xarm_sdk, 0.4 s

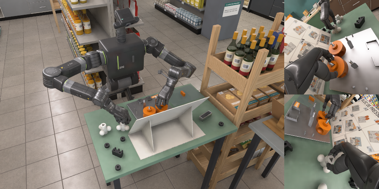R 458 -207 61, 0 0 -100, 50 87 0, 24, tips 15 29 124, 24 68 125, 6 68 125, -10 40 63, -21 39 56. L 449 75 76, 0 0 -100, -41 91 0, 42, tips 15 -19 125, 24 -76 126, 6 -75 125, -9 -40 66, -22 -40 59. Base. Camera 1319 -508 992, -70 35 -63, 46 89 -1
right.set_servo_cartesian([458.1, -207.2, 61.0, 180.0, -0.2, 150.2])
right.set_gripper_position(215)
right.move_thumb(15.5, 28.6, 123.9)
right.move_index(24.1, 67.8, 125.0)
right.move_middle(5.7, 68.1, 124.7)
right.move_ring(-9.7, 40.2, 62.9)
right.move_little(-20.9, 39.2, 56.5)
left.set_servo_cartesian([449.4, 75.5, 75.9, -179.9, -0.2, -156.1])
left.set_gripper_position(371)
left.move_thumb(15.1, -18.7, 124.6)
left.move_index(24.2, -75.7, 125.5)
left.move_middle(6.0, -75.4, 125.3)
left.move_ring(-9.5, -40.2, 65.7)
left.move_little(-21.7, -39.5, 59.1)
base.move(0.0, 0.0, 0.0)

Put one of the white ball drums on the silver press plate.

right.set_servo_cartesian([450.6, -184.0, 108.3, 179.9, -0.3, 152.7])
right.set_gripper_position(89)
right.move_thumb(16.3, 39.2, 121.0)
right.move_index(23.4, 61.7, 123.3)
right.move_middle(5.8, 61.9, 123.0)
right.move_ring(-9.7, 40.2, 58.9)
right.move_little(-20.8, 39.5, 53.9)
left.set_servo_cartesian([444.9, 102.3, 122.4, -175.9, 6.2, -155.9])
left.set_gripper_position(401)
left.move_thumb(15.1, -16.7, 124.6)
left.move_index(24.2, -76.0, 125.5)
left.move_middle(6.0, -77.4, 125.3)
left.move_ring(-9.5, -39.9, 65.6)
left.move_little(-21.5, -39.5, 58.6)
